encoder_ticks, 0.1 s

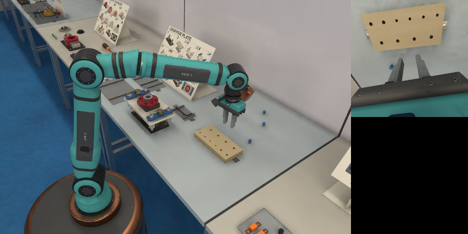R joints 17 5 96 0 79 -37, 681 -192 942, 0 1 -100, -33 94 1, 31. Base. Camera 110 -1021 1700, 29 75 -59, 93 -37 -1
2245,2109,3135,2051,2949,1628,31,0,0,2048

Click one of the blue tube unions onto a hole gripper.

2267,2183,3069,2049,2937,1606,31,0,0,2048
